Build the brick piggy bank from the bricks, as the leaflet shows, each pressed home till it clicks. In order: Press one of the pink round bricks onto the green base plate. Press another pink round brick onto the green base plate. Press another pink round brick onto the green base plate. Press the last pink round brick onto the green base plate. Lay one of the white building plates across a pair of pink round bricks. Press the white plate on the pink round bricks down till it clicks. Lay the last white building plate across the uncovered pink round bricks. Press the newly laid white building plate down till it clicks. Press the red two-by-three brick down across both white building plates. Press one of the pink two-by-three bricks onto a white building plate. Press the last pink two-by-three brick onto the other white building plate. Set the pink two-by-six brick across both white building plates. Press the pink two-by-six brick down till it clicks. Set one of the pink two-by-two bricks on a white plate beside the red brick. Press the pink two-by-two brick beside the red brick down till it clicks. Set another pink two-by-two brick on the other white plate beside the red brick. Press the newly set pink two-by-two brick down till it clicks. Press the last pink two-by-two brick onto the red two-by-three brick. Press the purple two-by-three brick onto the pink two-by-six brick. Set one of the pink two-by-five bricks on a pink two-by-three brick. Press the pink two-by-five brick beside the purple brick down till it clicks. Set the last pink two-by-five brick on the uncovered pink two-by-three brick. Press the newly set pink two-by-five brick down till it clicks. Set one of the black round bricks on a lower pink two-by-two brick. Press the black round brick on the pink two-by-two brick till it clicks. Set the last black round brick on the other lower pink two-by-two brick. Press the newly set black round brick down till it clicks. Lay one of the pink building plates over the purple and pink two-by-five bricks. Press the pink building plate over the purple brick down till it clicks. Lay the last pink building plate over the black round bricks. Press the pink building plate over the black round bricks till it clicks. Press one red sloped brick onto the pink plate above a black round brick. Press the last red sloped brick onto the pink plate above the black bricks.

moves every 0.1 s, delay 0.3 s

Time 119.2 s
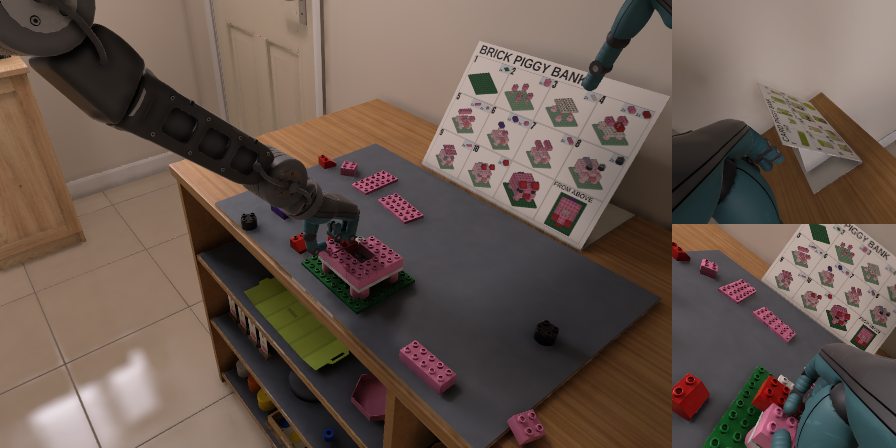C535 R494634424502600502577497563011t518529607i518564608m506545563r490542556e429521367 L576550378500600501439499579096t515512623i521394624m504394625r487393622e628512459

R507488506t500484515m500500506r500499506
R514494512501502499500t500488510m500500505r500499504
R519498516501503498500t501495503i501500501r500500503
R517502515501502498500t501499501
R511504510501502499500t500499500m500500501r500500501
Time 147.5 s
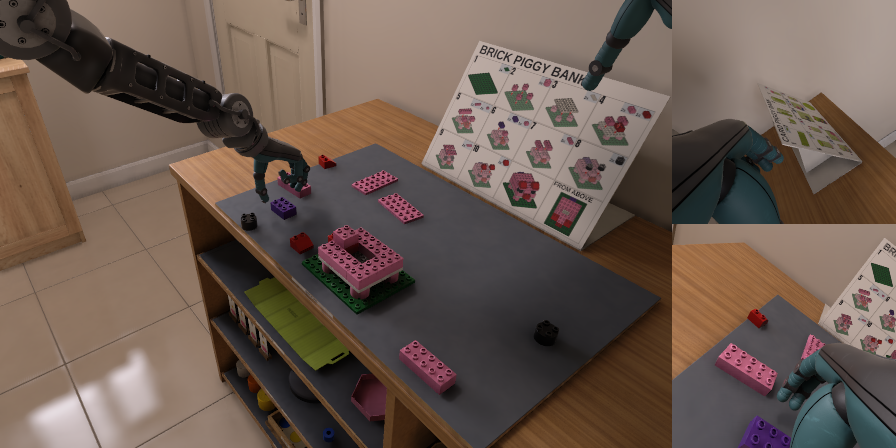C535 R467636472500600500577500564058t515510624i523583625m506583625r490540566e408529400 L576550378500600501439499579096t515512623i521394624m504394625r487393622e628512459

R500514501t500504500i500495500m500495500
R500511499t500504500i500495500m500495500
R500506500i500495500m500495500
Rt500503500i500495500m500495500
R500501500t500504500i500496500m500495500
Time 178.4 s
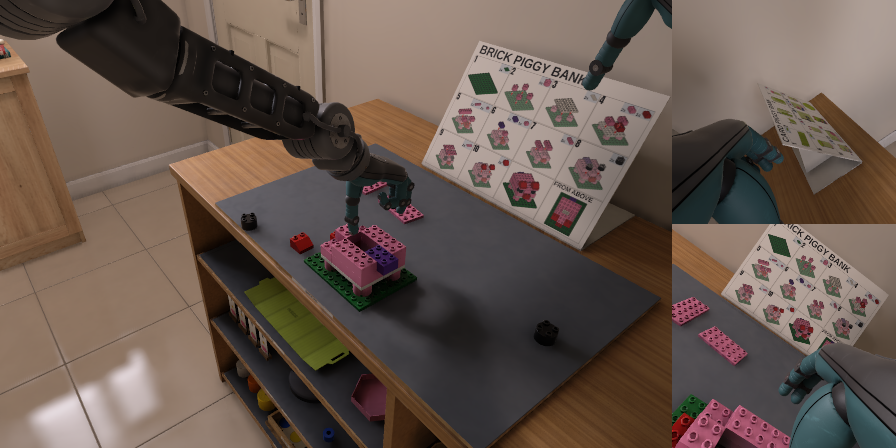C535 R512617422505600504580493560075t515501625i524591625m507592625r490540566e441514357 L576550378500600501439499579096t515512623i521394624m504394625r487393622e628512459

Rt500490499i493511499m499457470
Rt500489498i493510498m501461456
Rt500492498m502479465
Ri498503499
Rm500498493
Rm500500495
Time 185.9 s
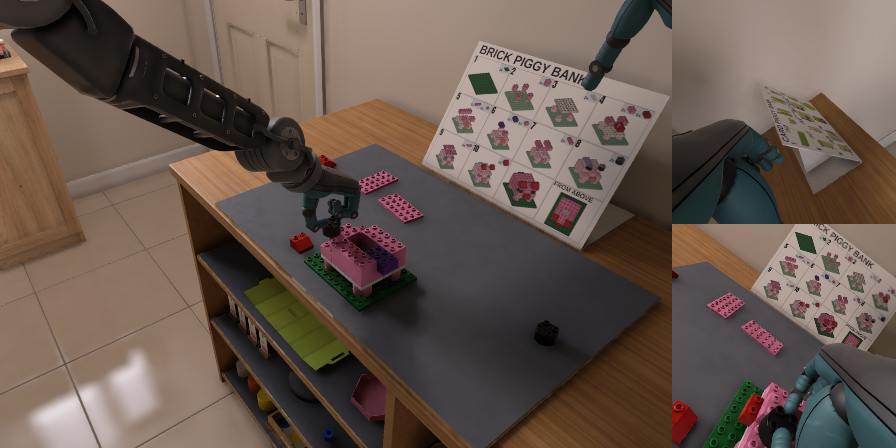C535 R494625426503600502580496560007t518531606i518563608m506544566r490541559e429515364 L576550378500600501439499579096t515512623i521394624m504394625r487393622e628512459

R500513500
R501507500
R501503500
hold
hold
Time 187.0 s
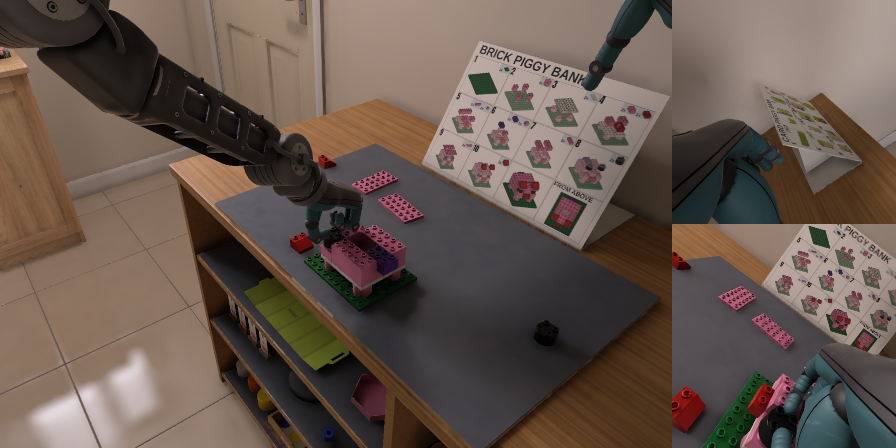C535 R495631426500600502577498564007t518531606i518563608m506544566r490541559e435518362 L576550378500600501439499579096t515512623i521394624m504394625r487393622e628512459

R500503500
R500503500
Rt499502499i501496498
Rt499503499i501495498
Rm500500499r500501499
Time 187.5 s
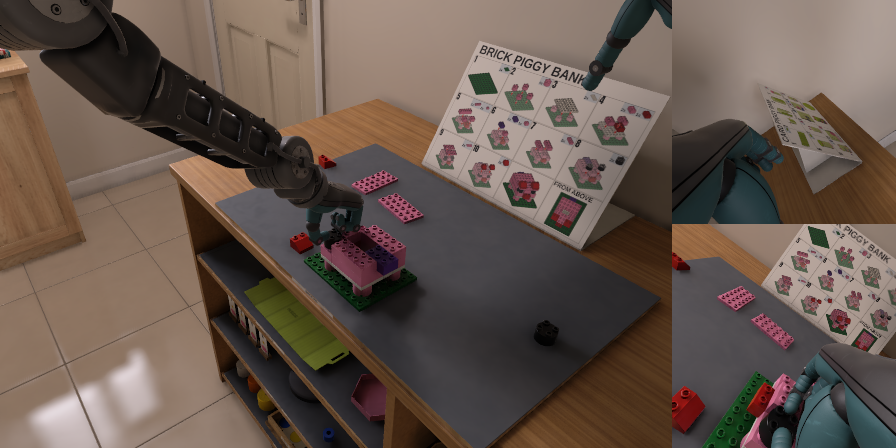C535 R495631426500600503577498564007t518531606i518563608m506544566r490541559e436519362 L576550378500600501439499579096t515512623i521394624m504394625r487393622e628512459

Rt499504499i501494498m500500498r500501498
Rt499505498m500500497r500501498
Ri501493497r500501498
hold
Rt500504499i501495498
R499501500t500501499i500498499
R499499500t500499500i500501500r500499501
R499496500t500496501i500503500
R499491500t499494501i499505500
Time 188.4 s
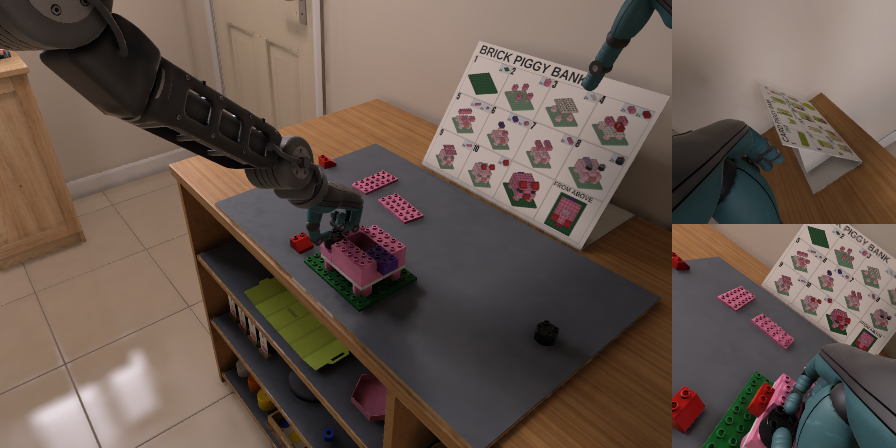C535 R495631426500600503577498564007t518531606i518563608m506544563r490543556e436519362 L576550378500600501439499579096t515512623i521394624m504394625r487393622e628512459

R500486500t499485503i498516501m500499505r500499504
R501483500t498484511i498522515m500499507r500499505
R503484503500501499500t498482516i498520517m500499507r500498506
R507488506t499488512m500500506r500499505
R513494512501502498500t502491506i500503503
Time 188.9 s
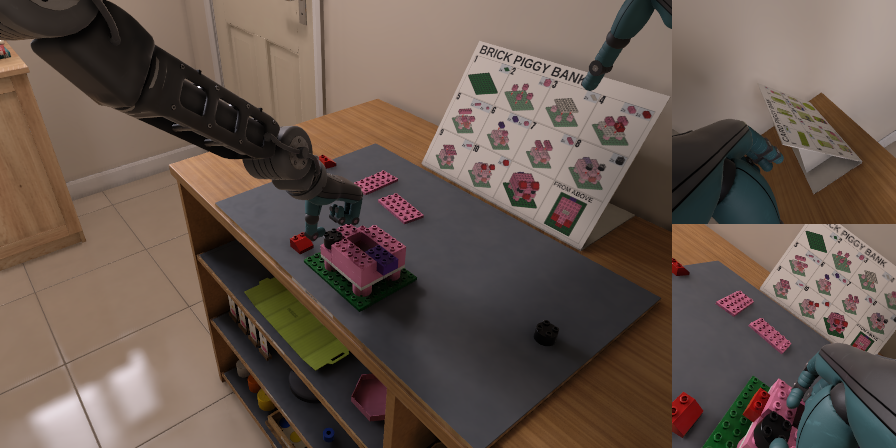C535 R495626426500600503577498564030t517516611i515580614m506543568r490541560e434515360 L576550378500600501439499579096t515512623i521394624m504394625r487393622e628512459

R519498515501503496500t501497502r500500502
R516502514501503497500t499499501
R511504510501502498500t499499500
R507503504t499499500
hold
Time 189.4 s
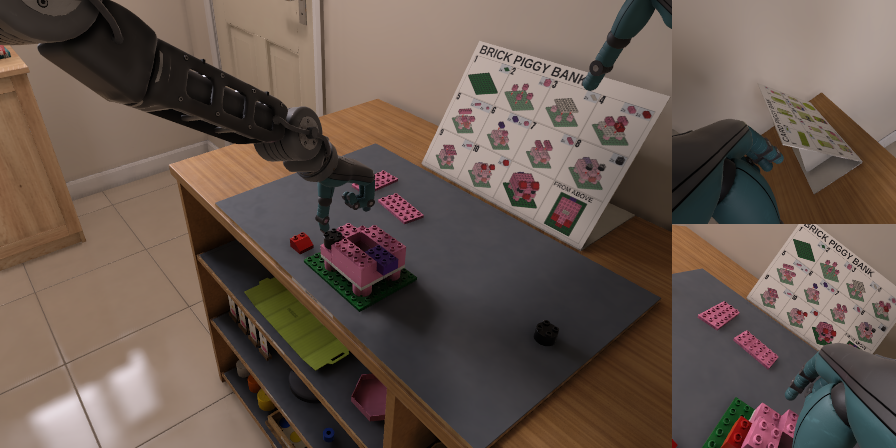C535 R501623432504600504579494561049t516503625i515591625m506543574r490540566e434519363 L576550378500600501439499579096t515512623i521394624m504394625r487393622e628512459

R500500500
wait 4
R500501500
R500505500
R500509500
R500510500
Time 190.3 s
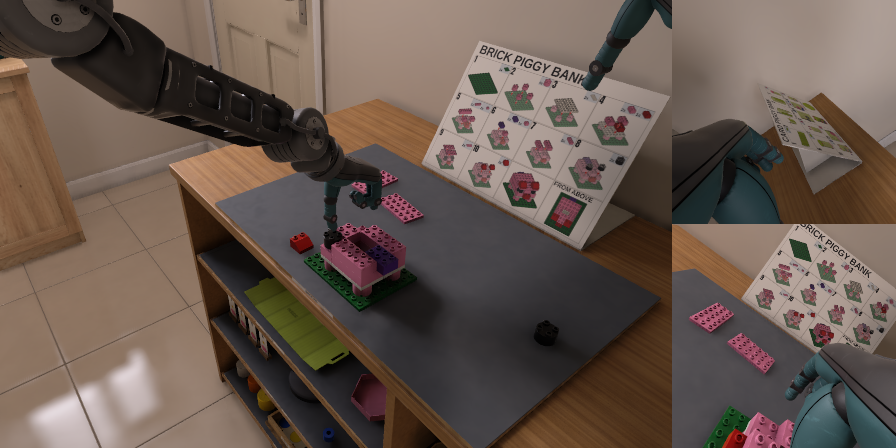C535 R503624433505600504579493560050t515502625i515591625m506543574r490540566e434521364 L576550378500600501439499579096t515512623i521394624m504394625r487393622e628512459

R500508500
R500508499t500501500
R500508499t500502500
hold
Rt501503500
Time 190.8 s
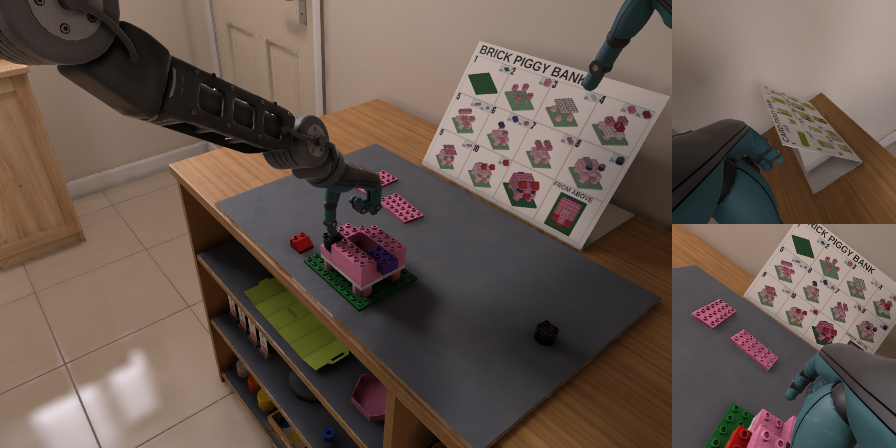C535 R503627433505600504579493560051t515501624i515591625m506543574r490540566e435523365 L576550378500600501439499579096t515512623i521394624m504394625r487393622e628512459

R499507499
R499507499501501498500
Rt501503501
hold
R499505499i500497497
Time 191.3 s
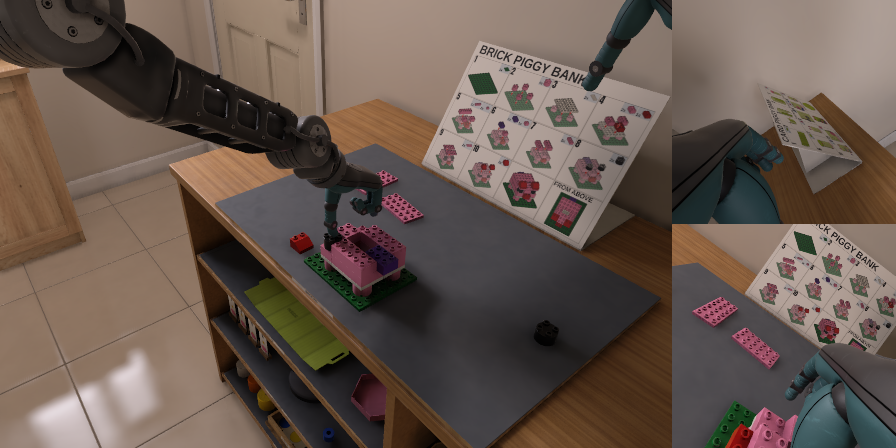C535 R503627433504600503579495561050t514502624i515591625m506543574r490540566e436524365 L576550378500600501439499579096t515512623i521394624m504394625r487393622e628512459

R499499499t501502501i501488483
R499492500t501501500i501488483
R500486501i501491488
R501486499i501491497
R511491492t500504499i500499499
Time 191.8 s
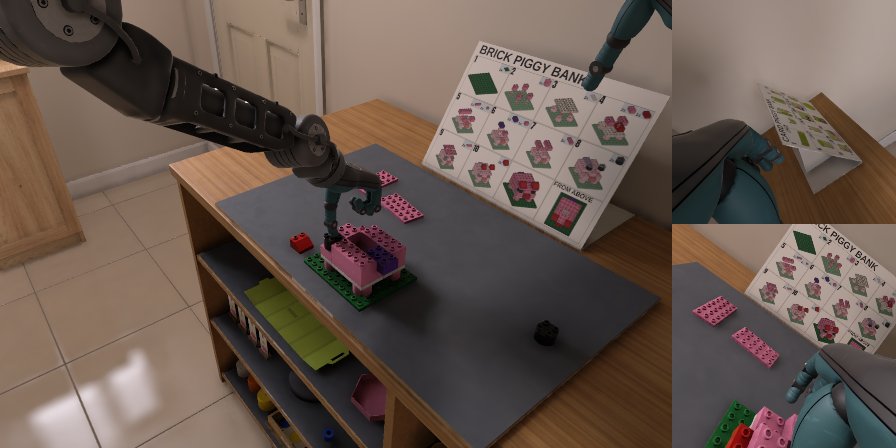C535 R503627433504600503580495560043t514503625i515580615m506543574r490540566e435523365 L576550378500600501439499579096t515512623i521394624m504394625r487393622e628512459

R522496484500500500500t500511495i500498499m500500498r500500498
R533499477t500506492i500496500m500500501r500500501
R541500472t501511484m500500501r500500501
R545501469t501508487r500500501e548490479
R547501467499500501500t501508491i500499500
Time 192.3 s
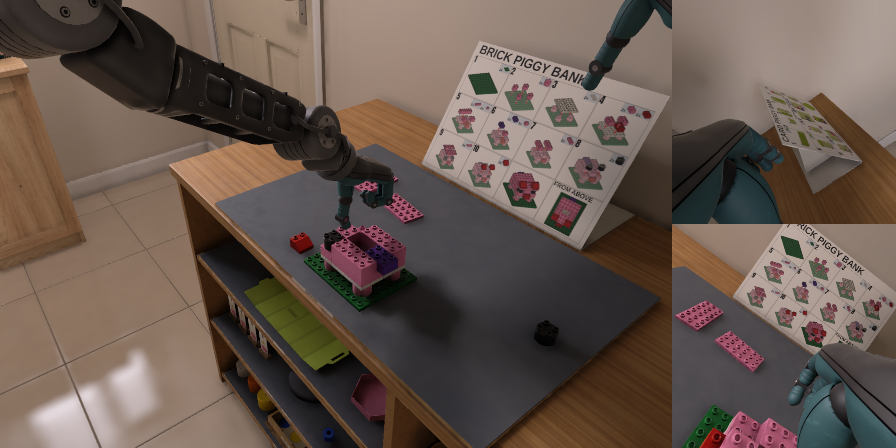C535 R510622429505600504580493560032t515511621i517573607m506543573r490540565e437520362 L576550378500600501439499579096t515512623i521394624m504394625r487393622e628512459

R547500467t501506497
R547500468t501503499
R547500468
R547500467499501501500i500498500
R547501467t500502500i501496499m500500498r500500498
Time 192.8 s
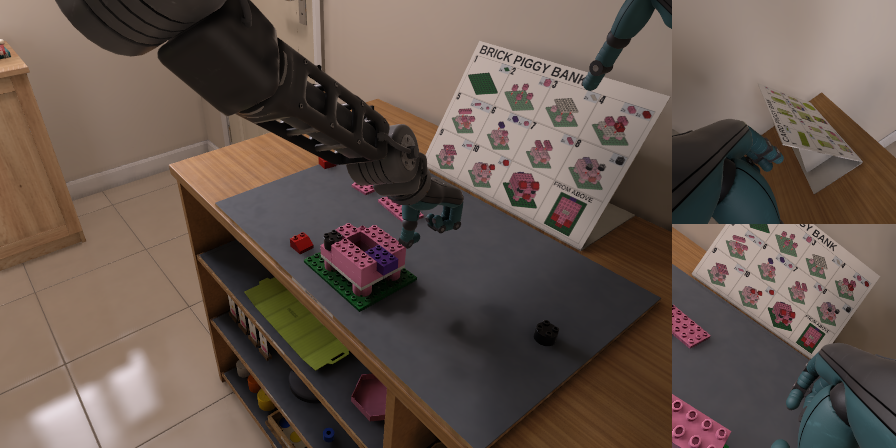C535 R535622412505600503580494560018t517523606i517569608m506543574r490540566e463514352 L576550378500600501439499579096t515512623i521394624m504394625r487393622e628512459

R547502468t500501500i500499499m500501500r500500499
R546508469t500502500i500502500m500500501r500500501
R543515470r500500501
R534523477499501500500
R522529485e520524519
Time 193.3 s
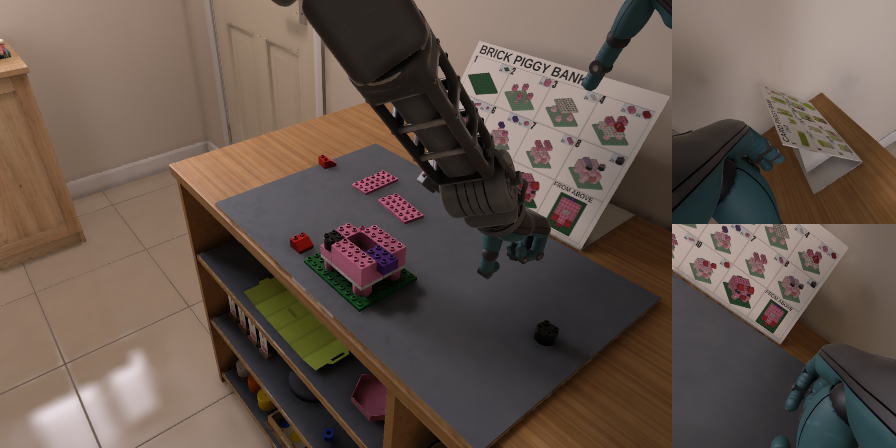C535 R563623392504600503581495559016t517525606i517567607m506544574r490540565e496504353 L576550378500600501439499579096t515512623i521394624m504394625r487393622e628512459

R511529493e508528516
R504524498e501524512
R501513499e499514506
Re497505501
hold
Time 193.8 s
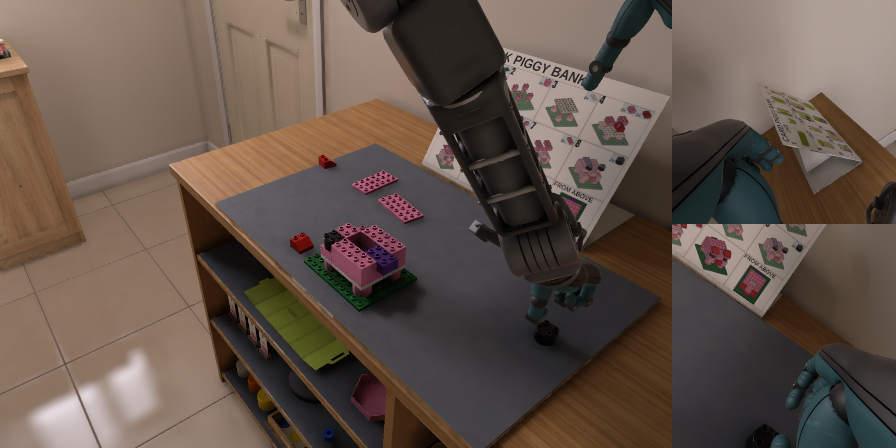C535 R575636385503600502581496559015t517526606i517569608m506543575r490540566e507514363 L576550378500600501439499579096t515512623i521394624m504394625r487393622e628512459

R499500500
R500502500500500501500t500501500
R501506499t500502499i500498499m500500499r500500499
R503511498500501500500t500502500i500497500r499500500e499513507
R501514499i500498500r500500499e496516508
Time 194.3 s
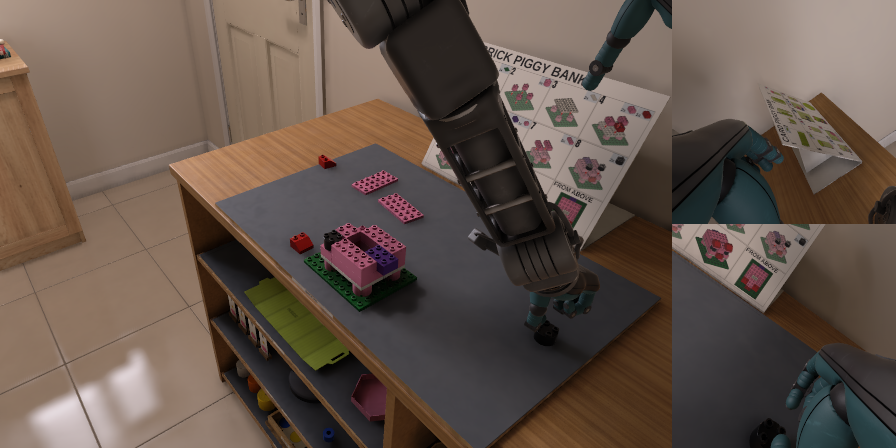C535 R574638384503600502581496558015t517526606i517569608m506543575r490540566e507516363 L576550378500600501439499579096t515512623i521394624m504394625r487393622e628512459

R500513499500501500500t501504499i501496499m500500498r500500498e498514508
R501509499t501500500i500499500m500500501r501500500e499510506
R500506500t500502499i500497499m500500499r500500499e498507503
Rt500499501i500501501m500500501r500500502e498503501
hold
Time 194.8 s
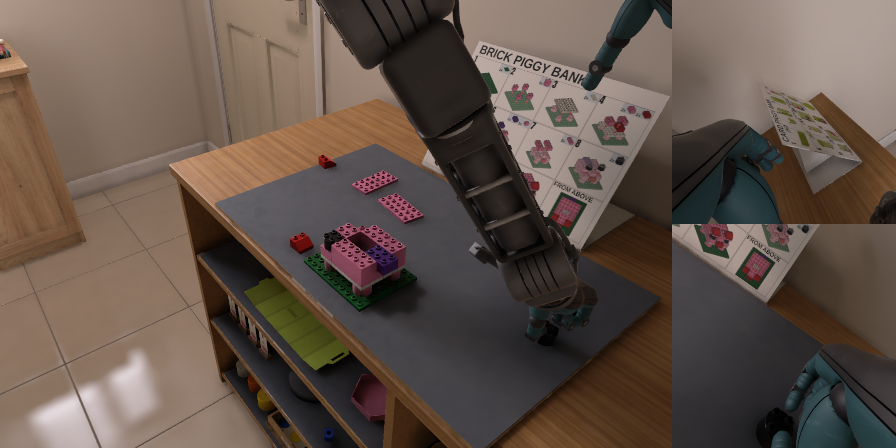C535 R575644384503600502582497557009t518529605i518565607m506543573r490540564e507522367 L576550378500600501439499579096t515512623i521394624m504394625r487393622e628512459

hold
hold
R500500500t500505500i500495500
hold
Ri500495500
Rt500499499i500499499
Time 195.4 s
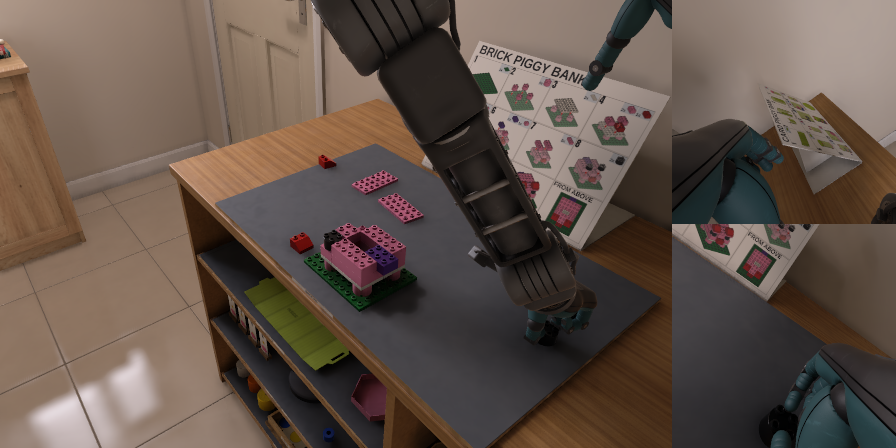C535 R575644384503600502582496557009t518529606i518564608m506543574r490540566e506523367 L576550378500600501439499579096t515512623i521394624m504394625r487393622e628512459

Rt500502498i501497498m500500499r500500498
Rt500504498i501495497m500500497r500500497
Rt501506498i501494498m500500497r500500497
R500497500i501494497m500500497r500500497
R500492500500501500500m500500497r500500497
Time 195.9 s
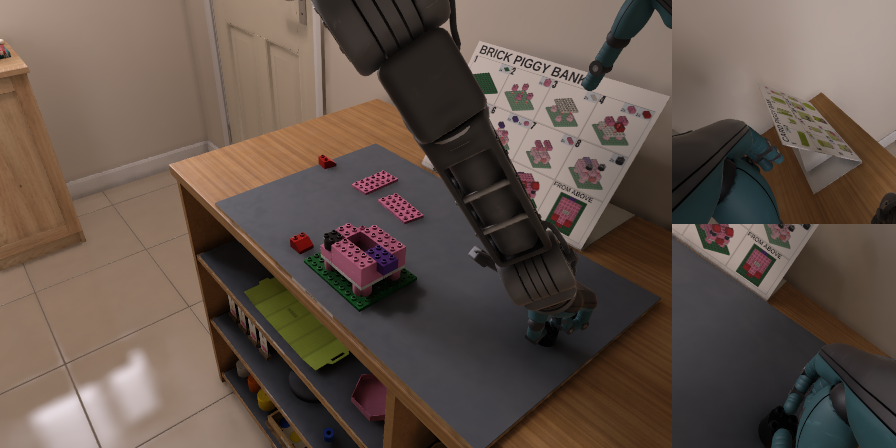C535 R575644384503600502582497557007t517531606i518563608m506543572r490540565e506523367 L576550378500600501439499579096t515512623i521394624m504394625r487393622e628512459

R499481500500506500500t500507497i501493497m500500497r500500497
R496470503500512500500m500500497r500500497
R486462510500518500500
R476459518500523501500m500500497r500501497
R466466527501525501500e435505484
